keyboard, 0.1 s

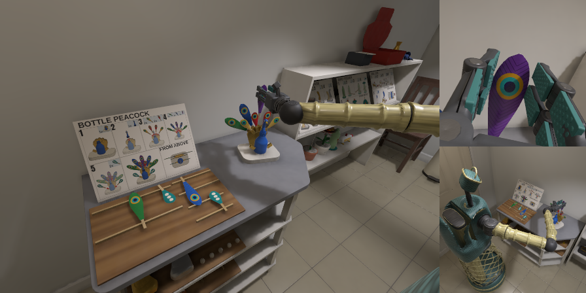R 216 277 903, -25 -1 97, 97 0 25, 43. Base. Camera 1376, 2 54 84, 100 -4 0

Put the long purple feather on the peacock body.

> f6 x9
